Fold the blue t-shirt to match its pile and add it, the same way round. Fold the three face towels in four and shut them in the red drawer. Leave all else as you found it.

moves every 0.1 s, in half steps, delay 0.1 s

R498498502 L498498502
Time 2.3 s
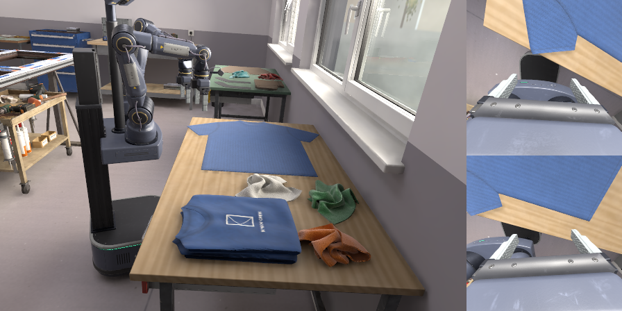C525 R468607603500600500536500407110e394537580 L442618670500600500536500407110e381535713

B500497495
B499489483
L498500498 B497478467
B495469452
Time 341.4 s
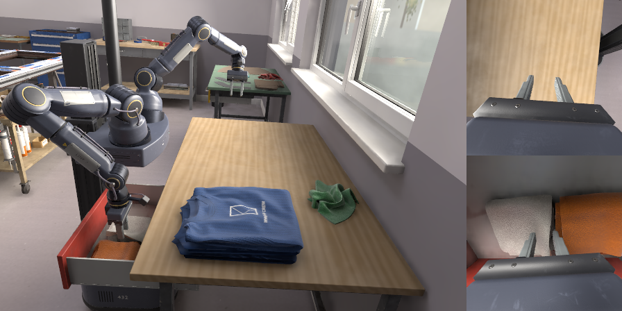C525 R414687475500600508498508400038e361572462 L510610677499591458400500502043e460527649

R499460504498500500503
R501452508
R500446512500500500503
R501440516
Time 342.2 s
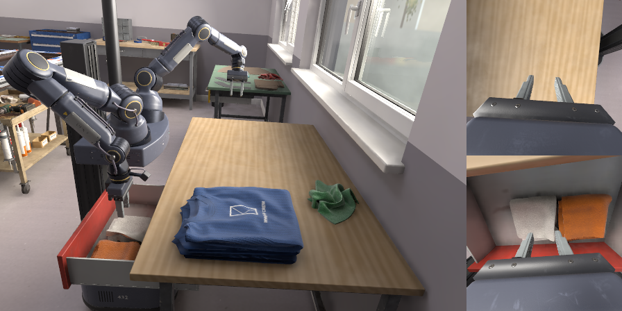C525 R415667479500600507499507400044e362551469 L510610677499591458400500502043e460527649

R498500500
R498496500
R500482500
R500464498498498500500
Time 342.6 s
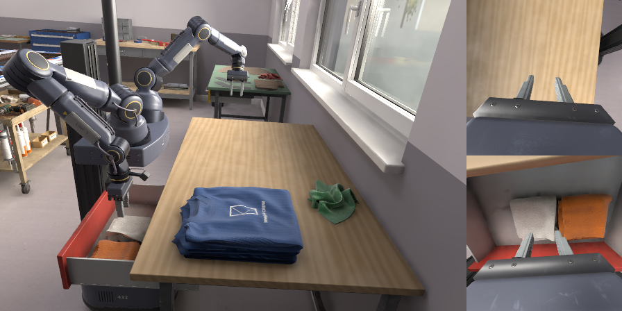C525 R415667479500600507498507400044e362551469 L510610677499591458400500502043e460527649

R501442494496496499500
R503430494496494499500
R505426495496494501500
R505426495496494501500
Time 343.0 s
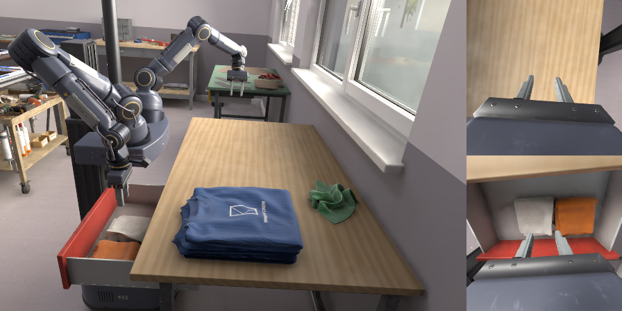C525 R416654477500600504502504400044e364539477 L510610677499591458400500502043e460527649

R507432497496494499500
R509436497496494499500
R509438496496494497500
R513440496496492497500
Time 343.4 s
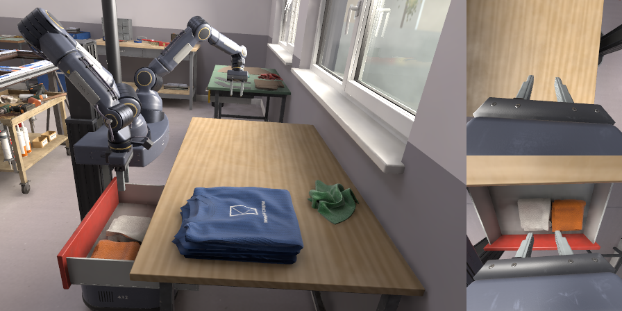C525 R418639477499600501506501400044e365526490 L510610677499591458400500502043e460527649

R524444502499488496500
R537444507499482494500
R551446511499480494500
R564444518499482494500
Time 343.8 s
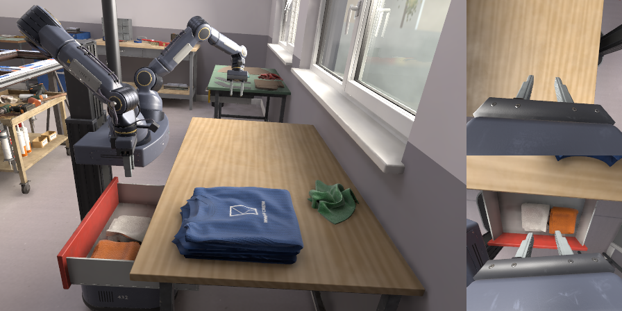C525 R424627477503600499517499401044e360525496 L510610677499591458400500502043e460527649

R577446522499482494500e527496476
R585448525499480494500e542490471
R590452528499480494500e557482476
R594458531499482494500
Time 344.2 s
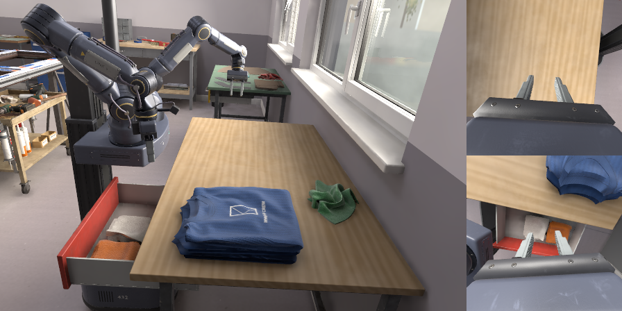C525 R442615482507600499531497405044e366523492 L510610677499591458400500502043e461527649

R596464531499482492500
R592472529499482492497
R591480526499480492500
R587488524497480491500
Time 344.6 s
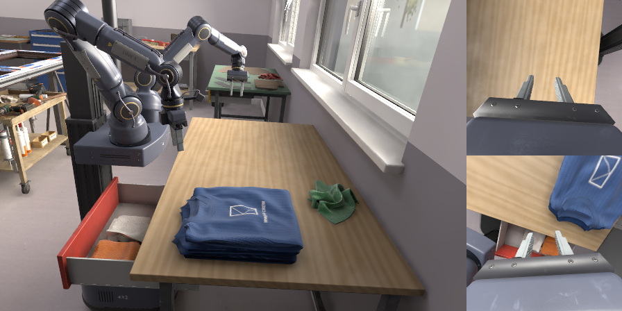C525 R463608488512599499543494410044e383517491 L510610677499591458400500502043e461527649

R584494521496478491500
R584498519494476491500
R584500517494474491500
R586502517494474491500
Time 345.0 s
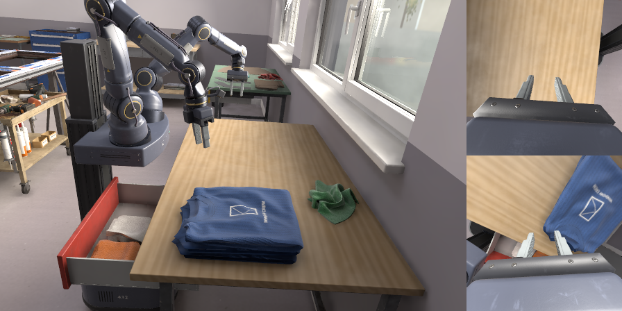C525 R482607493517598498558488419041e405507506 L510610677499591458400500502043e460527649

R589506516494474489500
R589506514494474489500
R589506514494474489500
R589506516494476491500
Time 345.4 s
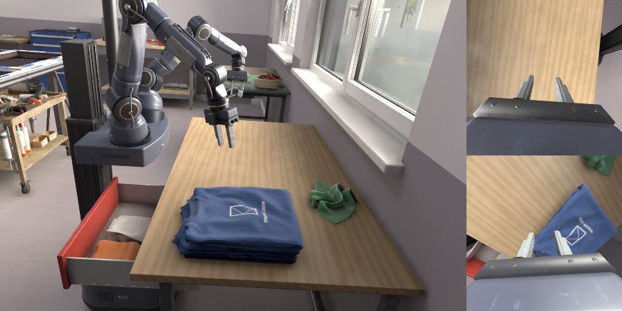C525 R502609497524597497572480433041e425507519 L510610677499591458400500502043e460527649

R587506514494474491500
R585508513494474489500
R579508510494476489500e555526508
R574508509494476491500
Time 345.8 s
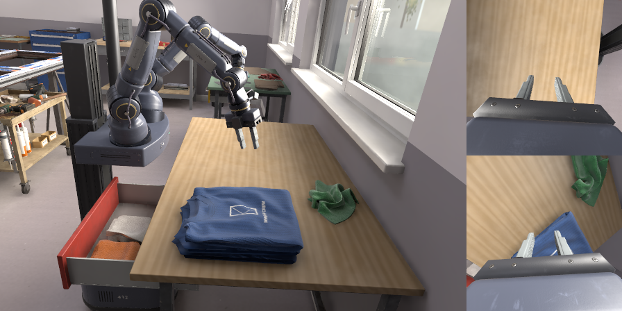C525 R522611500531595498581472449041e439511522 L510610677499591458400500502043e460527649

R571508511494476491500
R568510508494478491500
R564512505493480493500
R558516504493484495500
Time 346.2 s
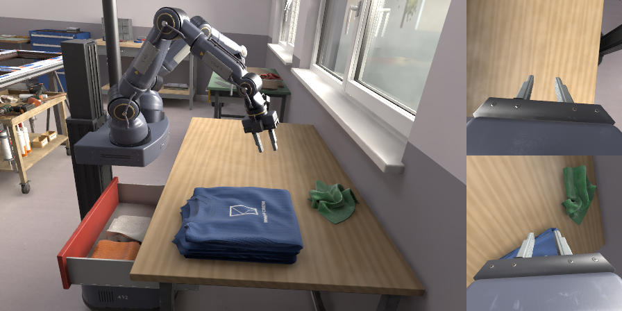C525 R538613502537593499587465466041e450517522 L510610677499591458400500502043e460527649

R556520506493486495500
R556524504493486495497
R554526504493484495500
R550530503494484497500
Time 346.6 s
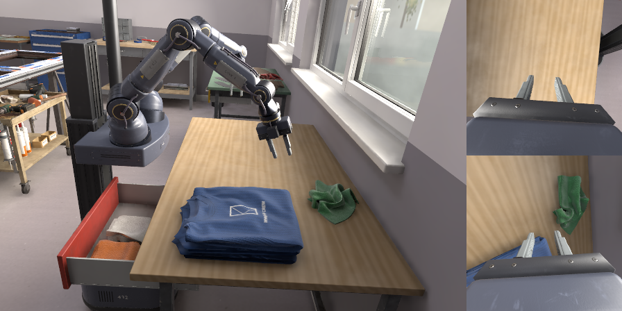C525 R550618503540592499589461478041e460525522 L510610677499591458400500502043e460527649

R548534503494486497500
R546536502493486495500
R544536502493486495500
R541538499495486495500e536548500
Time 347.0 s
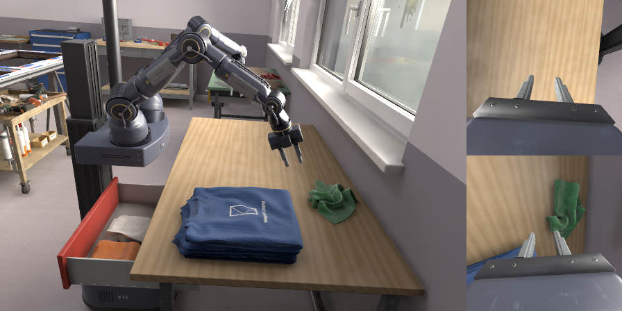C525 R561626504542591499590458490038e468534521 L510610677499591458400500502043e460527649

R531532499496488497500e528540501
R520522500496492497500
R508510499
hold
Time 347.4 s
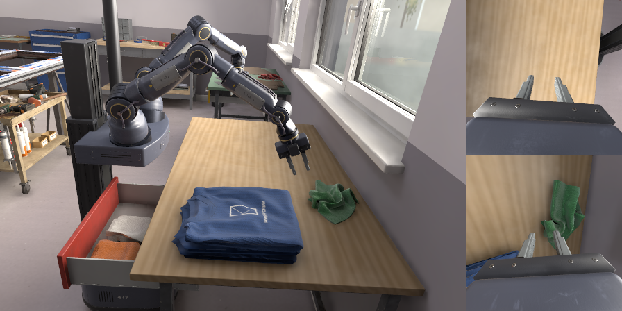C525 R568632504544590499590456498038e474542521 L510610677499591458400500502043e460526649

hold
hold
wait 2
B504500500
B515500500
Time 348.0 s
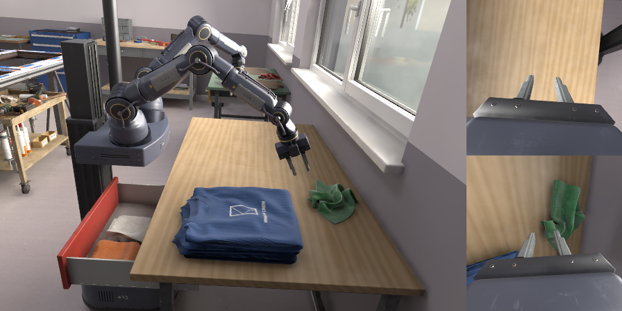C525 R568633504544590499590456498038e475543520 L510610677499591458400500502043e460526649

B530500500
B542500500
B547500500
B544500500
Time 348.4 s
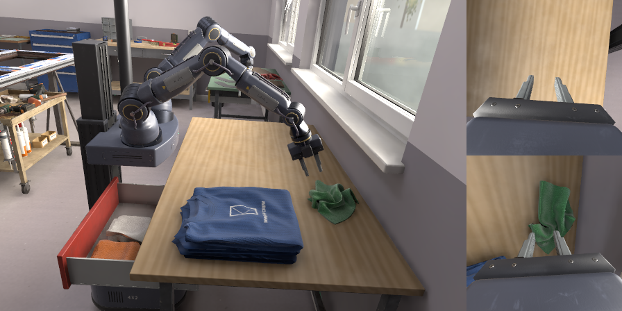C525 R582633504544590499590456498038e486543520 L524610677499591458400500502043e472527649

B534500500
B520500500
hold
hold
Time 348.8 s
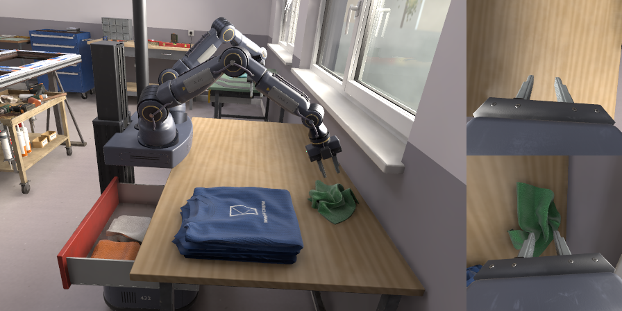C525 R595633504543590499590457498038e501542521 L537610677499591458400500502043e486526649

hold
hold
hold
hold
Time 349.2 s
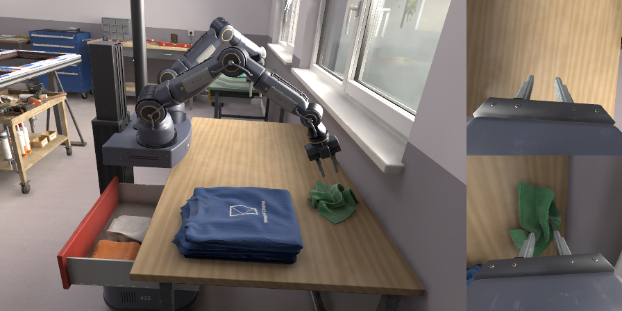C525 R594633504544590499590456498038e501543521 L536610677499591458400500502043e487527649

hold
R497496493502508500500
R496496487506516501500
R496496479510524500500
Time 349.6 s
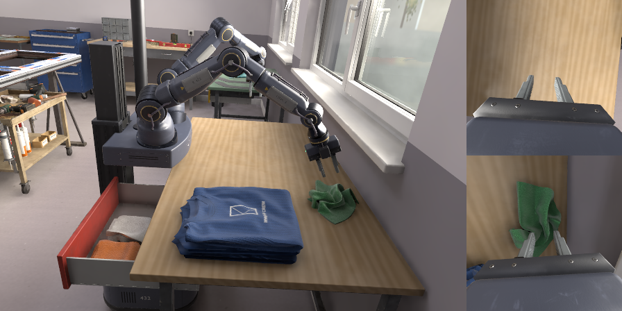C525 R594632503544590498590456494038e501543521 L536610677499591458400500502043e486526649

R495494473512530500500
R495492471514534500500
R495494473514532500500
R495496473514532502500
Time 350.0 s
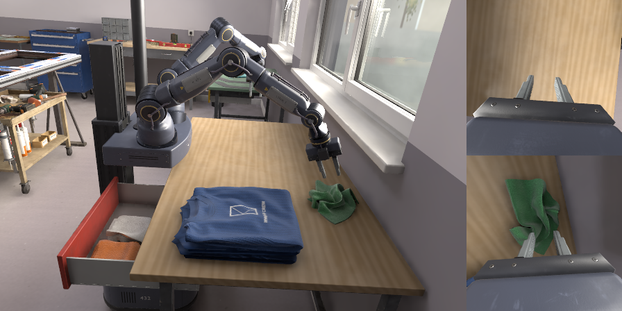C525 R593631497543590497586458470038e501543520 L536610677499591458400500502043e486526649

R493498472514534502500
R495498473514534500500
R495496473514534500497
R492498474514534500497
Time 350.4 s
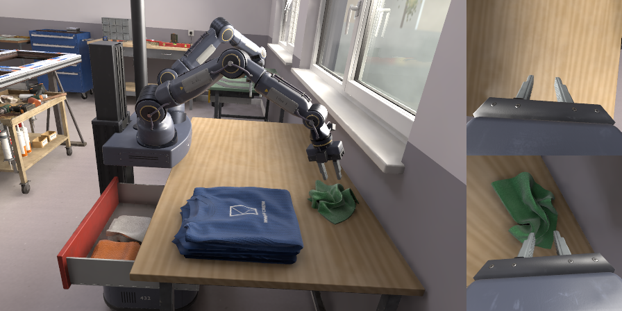C525 R592631491541591496575464445038e501544519 L536610677499591458400500502043e486526649

R494498477514534500500
R494498475514534502500
R494498475514532502500
R492502476514532500500
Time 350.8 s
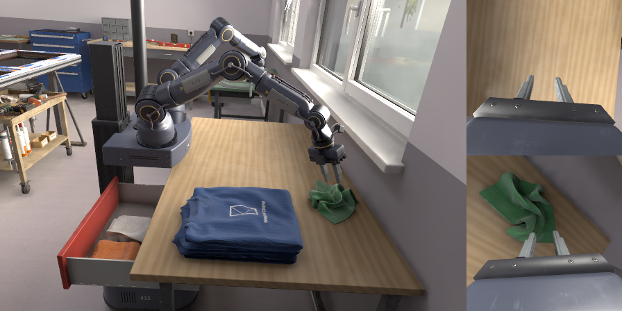C525 R591631485539592496556473422035e502547517 L536610677499591458400500502043e486526649

R492504476514534500500
R494506479514534500500
R494508477514534500500
R494510477514534500500e511522498
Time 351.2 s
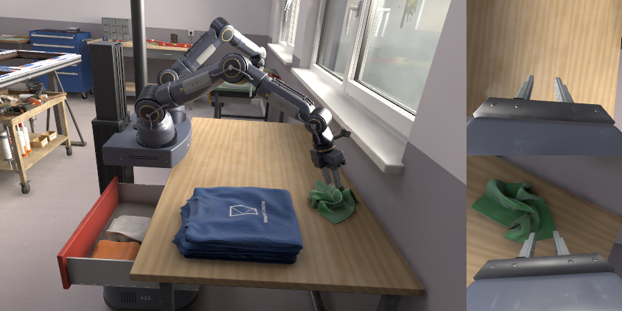C525 R590632481538593496537481409035e503548516 L536610677499591458400500502043e486526649

R494512479514532500500
R495514481514532500500
R494516479514534500500
R492520478514534500500
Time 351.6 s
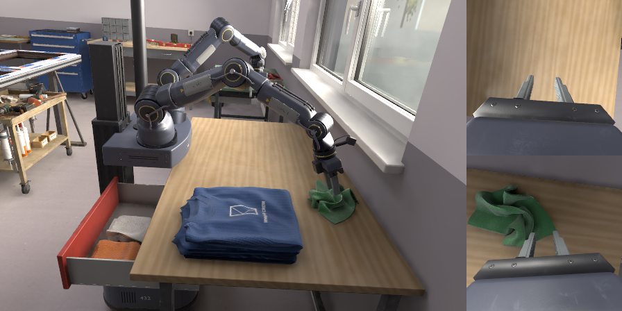C525 R590636476536593497513492401035e504552514 L536610677499591458400500502043e486527649

R493520481514532500500
R493520481514534500500
R493520481514532500500
R495516485510526500500
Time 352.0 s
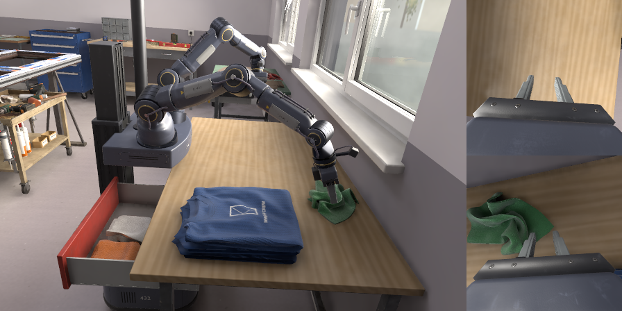C525 R588640471535594498487503401035e505556512 L536610677499591458400500502043e486527649

R496512489508518499500
R496506497504508501500
hold
R498498502500500500500
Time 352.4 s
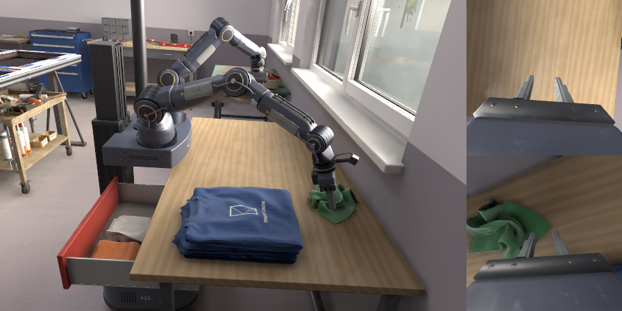C525 R588643470534594499476508403035e506559510 L536610677499591458400500502043e486527649

hold
R498498500
R500504498
R505510497
R507518497
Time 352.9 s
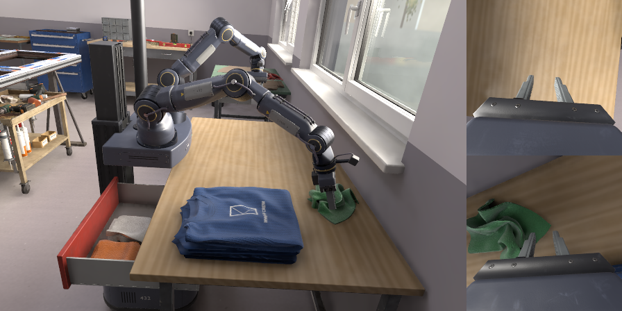C525 R588644469534594499476508403035e506560510 L536610677499591458400500502043e486527649

R509522496
R509526496
R507526495
R505528497
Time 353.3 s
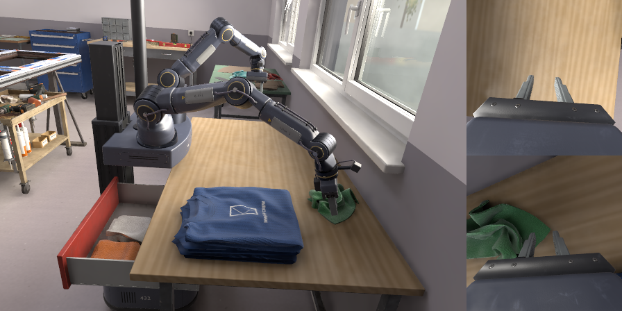C525 R591649468534594499476508403035e508566508 L536610677499591458400500502043e486527649

R506526499
R504526499
R502526498
R502522500
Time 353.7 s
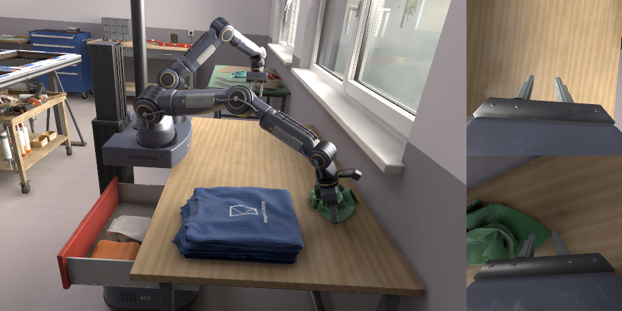C525 R592656468534594499476508403035e508572507 L536610677499591458400500502043e486527649

R500516502
R498506500
hold
hold
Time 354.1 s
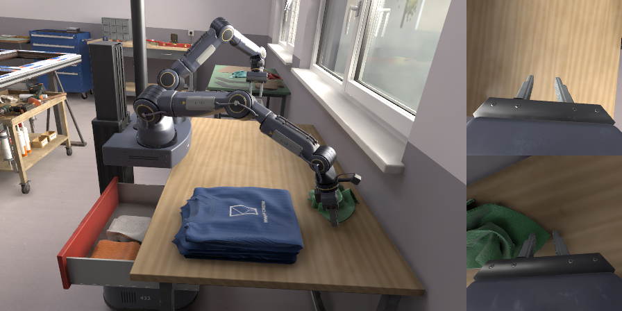C525 R593658468535594499476508403035e509575506 L536610677499591458400500502043e486527649

hold
R498498502500500500495
R497498504500500500490
R499498506
R499500506500500500490
hold
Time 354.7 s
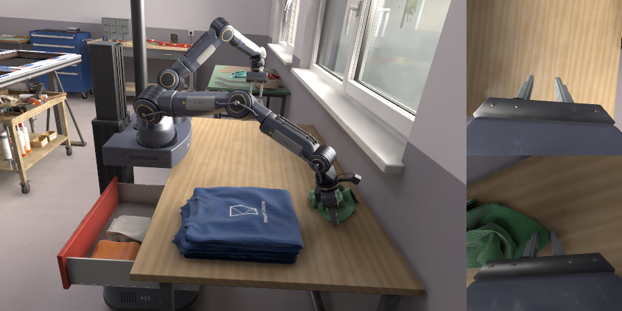C525 R593658469535594499476508403019e509575506 L536610677499591458400500502043e486527649

R497500504500500500496
R499500506
R499500506500500500495
hold
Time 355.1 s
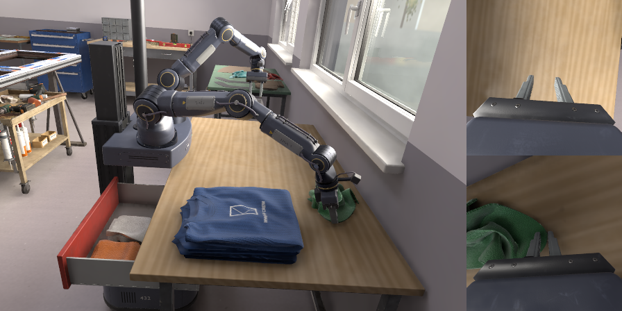C525 R593658469534594499476508403015e509575507 L536610677499591458400500502043e486527649

R497500504500500500497
R497500506
R499500506
hold
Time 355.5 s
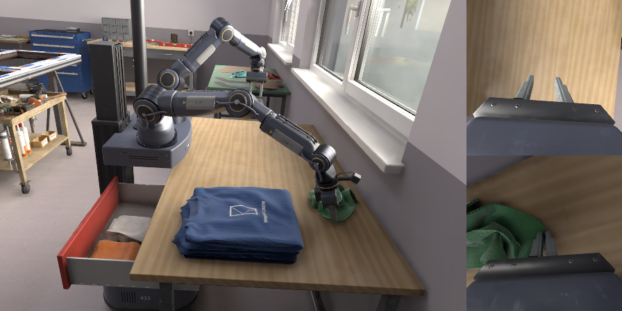C525 R593658470534594499476508403005e509575507 L536610677499591458400500502043e486527649

R499500504
hold
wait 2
R497492504500498500500
R497482506500494500500
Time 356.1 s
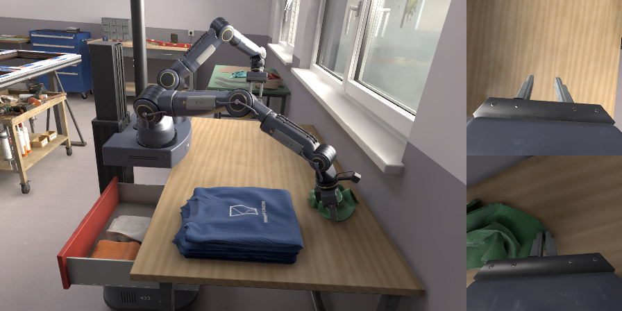C525 R593658471534594499476508403005e509575507 L536610677499591458400500502043e486527649

R497468508502490502500
R492458509501488504500
R490452512501488504500
R491450517503488505500
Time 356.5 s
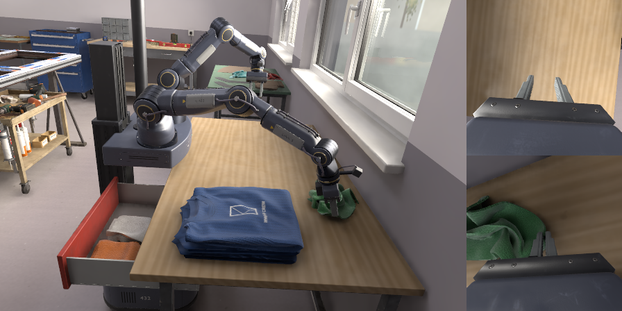C525 R593653472533595502482508402005e509571507 L536610677499591458400500502043e486527649

R491448517501486504500
R489442516499482504500 L498500500498500500500
R484438522495478503500e494460521 L498500498496500499500
R479434525491476503500 L499498496494500499500
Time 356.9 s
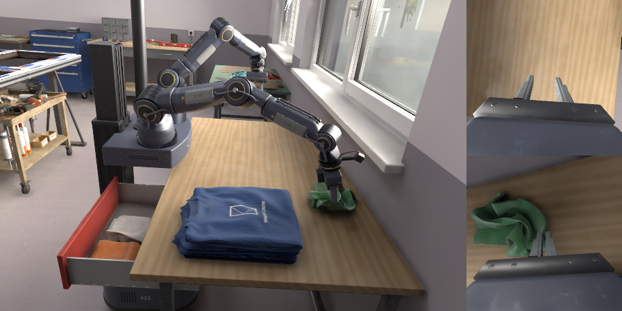C525 R591641475529595506493508401005e507564508 L536610677499590457400500502043e486527649

R479428529491476503500 L499498494
R474426530491474503500 L497500493496500499500
R472426534491474503500 L498500489494500501500
R469428535491476503500 L496500489494500501500
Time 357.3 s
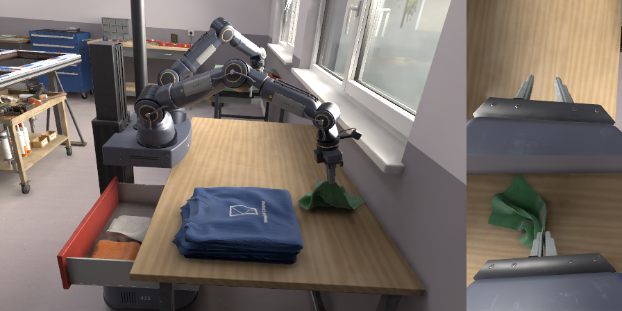C525 R587626481527596505511502401005e504551515 L536610675500589454400501502043e487527650

R469428539489476502500 L498500487494500499500
R469430539489474502500 L497500485494500499500
R469436539491472503500 L497500481492500501500
R468438541491472504500 L496500475490500500500
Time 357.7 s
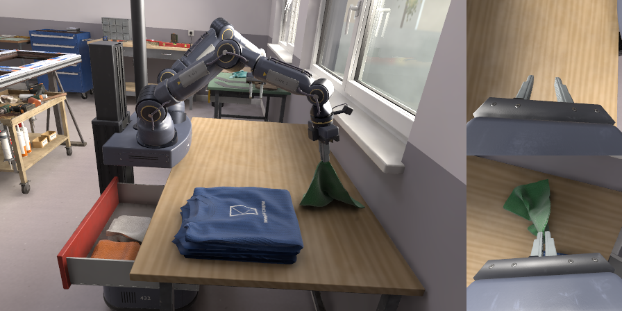C525 R580610491524597502532494406004e495534522 L536610672499586450400500502043e487527651

R468442545489472504495 L496502467488500500500
R467444547489472504500e470464533 L495502459486500500500
R465442551491470504500 L495504450486500500500
R462446552491472504500 L493504448488500500500e500498486
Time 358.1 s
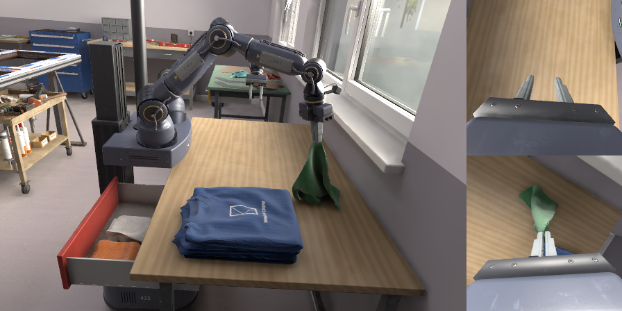C525 R574599499522598500550489414003e489527527 L536611666499582443400500502043e486527651

R462448552489472504500 L491504448488500500500e503498484
R462450554489470504500 L493502446488500500500
R462452556489470504500 L493504448488500500500
R462454556491472504500 L493504450486500500500
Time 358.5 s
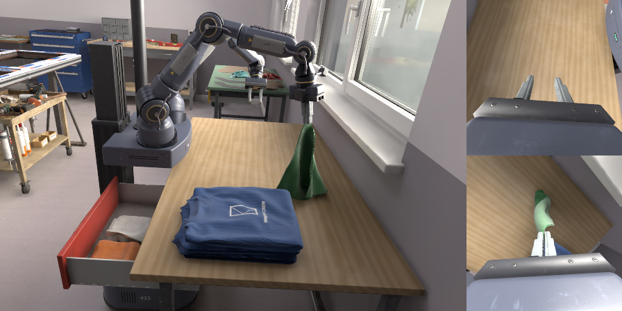C525 R567587511519598497568485428003e480519533 L534612654499576435400500502043e485525648

R464458554491474506500 L495502459488500500500
R463460558491472506500 L496502463488500500500
R464462556493474507500 L496504465488500500500
R463462558492474509500 L494504464488500500497
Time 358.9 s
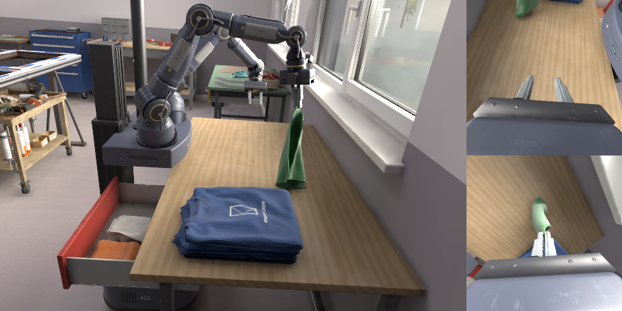C525 R559578524516598493582483445003e472513537 L533613645499570428400500502043e485525648

R463464558492474509500e481492525 L494502464490500500500e507506493
R461466560492474509500 L495504469490500500500e510508492
R460468562492476511500 L495504469488500500500
R462468562492476511500 L497502469488500500500
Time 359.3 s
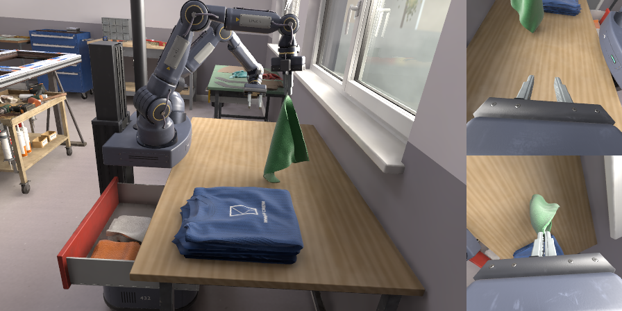C525 R551570537512599490592486463003e466511541 L533614637499563423400500502040e486526647

R462472562492474509500 L497502471490500500500
R460472564494474509500 L495504471490500500500
R460472564492474509500 L495504473488500500500
R462476562492476509500 L496504475488500498500
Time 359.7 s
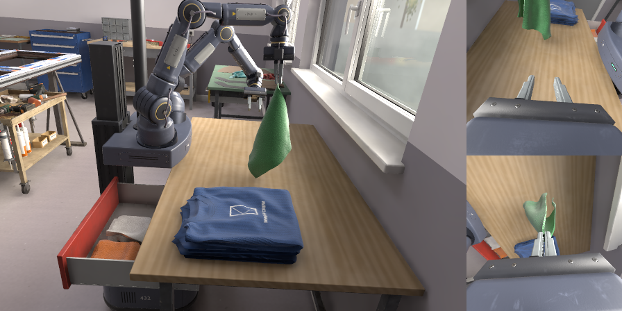C525 R543564551507599486598491482003e462510545 L532615631498556417400500502040e487527647

R470482552495480507500 L497502481492500499500
R477488539497486506500 L499500486494500501500
R487494516
R495498503500498502500
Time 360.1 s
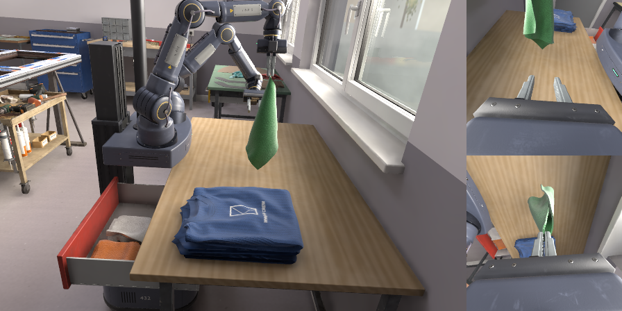C525 R537560563504598483600496497003e461510549 L532616627498550414400500502040e489529648

hold
hold
hold
hold
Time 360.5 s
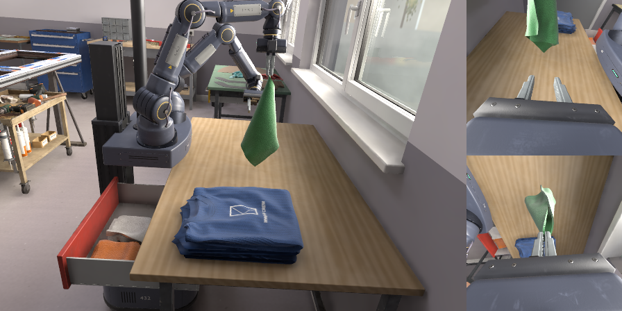C525 R537560564503598482600497498003e461510550 L532616627498550413400500502040e489529648

R496498497
R497498495
hold
hold
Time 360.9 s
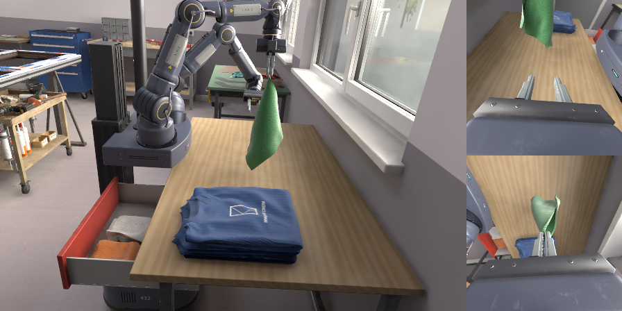C525 R537560563503598483600497498003e461510549 L532616627498550413400500502040e489529648

hold
hold
hold
B498500500
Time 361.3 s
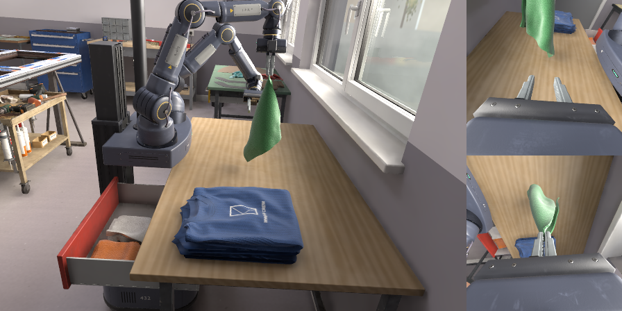C525 R537560563503598483600497498003e461510549 L532616627498550413400500502040e489529648

B488500500
B473500500
L490496498 B459500500
B453500500
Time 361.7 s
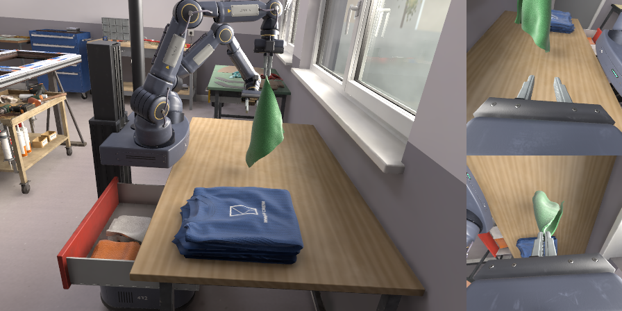C525 R532560563502598482600497498003e455510549 L527617627498550413400499502040e483528648

B454500500
B464500500
R506502499 B480500500
hold
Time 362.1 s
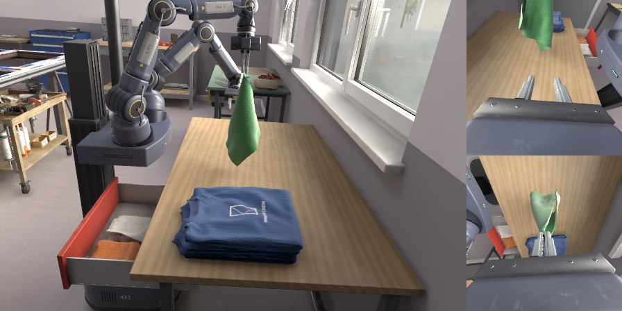C525 R511559563503598483600496498003e436510549 L507616627499550413400500502040e465529648

hold
hold
hold
hold
